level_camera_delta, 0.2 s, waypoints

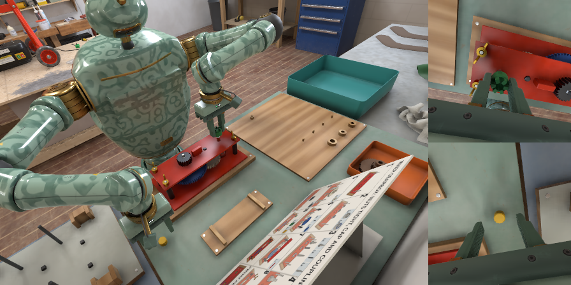R -214 549 270, 0 100 0, -77 0 -63, 57. L -46 456 572, 0 100 0, -77 0 -64, 29. Base. Camera 585, -8 66 74, 99 12 0

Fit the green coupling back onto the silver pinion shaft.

R501514500500500500483 L500513500500500500491 B500500500
